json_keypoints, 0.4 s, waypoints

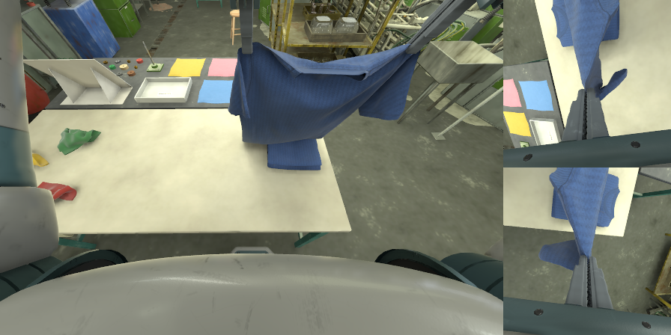R 580 -388 1373, 33 0 -94, 94 0 33, 2. L 580 8 1374, 33 0 -95, -95 0 -33, 2. Base. Head 0 58. Camera 125 -3 1558, 53 0 -85, 0 -100 0
{"right": {"points": [539.9, -388.5, 1486.6, 569.0, -388.2, 1369.6, 590.1, -388.2, 1377.0]}, "left": {"points": [540.5, 7.4, 1487.4, 569.1, 7.5, 1370.3, 590.2, 7.5, 1377.6]}, "base": [0.0, 0.0, 0.000], "head": [-0.002, 1.011]}

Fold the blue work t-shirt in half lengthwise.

{"right": {"points": [560.6, -388.7, 1561.3, 598.1, -389.1, 1446.8, 616.5, -389.2, 1454.6]}, "left": {"points": [558.2, 11.1, 1561.5, 596.3, 11.0, 1447.3, 614.7, 11.1, 1455.2]}, "base": [-0.1, 0.0, 0.000]}
